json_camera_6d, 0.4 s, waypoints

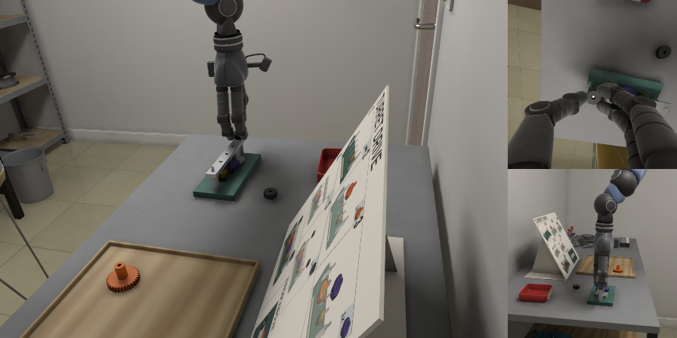R -35 -93 962, 9 88 47, -17 48 -86, 15, tips 0 -20 176, 15 17 177, -15 18 178. Base. Camera 1282, -8 -87 -48
{"arm": {"position": [-0.035, -0.093, 0.962], "rotation": [0.981, 0.005, -0.193, -0.172, 0.483, -0.859], "gripper": 0.015, "thumb": [0.000, -0.020, 0.176], "index": [0.015, 0.017, 0.177], "middle": [-0.015, 0.018, 0.178]}, "base": [0.000, 0.000, 0.000]}

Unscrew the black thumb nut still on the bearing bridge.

{"arm": {"position": [-0.038, -0.092, 0.962], "rotation": [0.816, -0.334, 0.471, 0.572, 0.350, -0.742], "gripper": 0.000, "thumb": [0.000, -0.007, 0.171], "index": [0.015, 0.008, 0.174], "middle": [-0.015, 0.010, 0.175]}, "base": [0.000, 0.000, 0.000]}
